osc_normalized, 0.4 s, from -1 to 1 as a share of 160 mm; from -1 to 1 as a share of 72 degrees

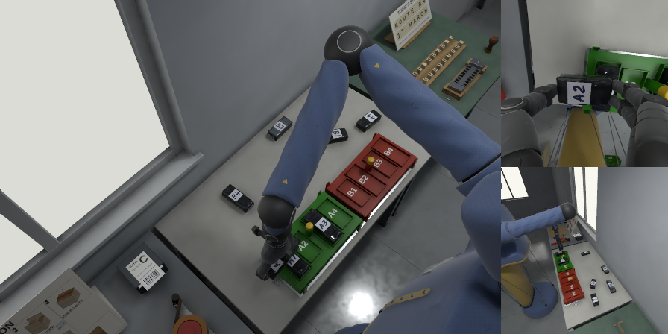R 489 128 142, 0 0 -100, 16 -99 0, 90, tips 0 -58 177, 15 55 178, -15 55 178. Base. Camera 153 425 1402, 44 -31 -84, -64 -76 -6

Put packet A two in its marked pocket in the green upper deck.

[0.004, -0.289, 0.003, 0.003, 0.000, -0.485, 0.01, 0.000, 0.000, 0.000, 0.000, 0.000, 0.000, 0.000, 0.000, 0.000, 0.000, 0.000, 0.000]
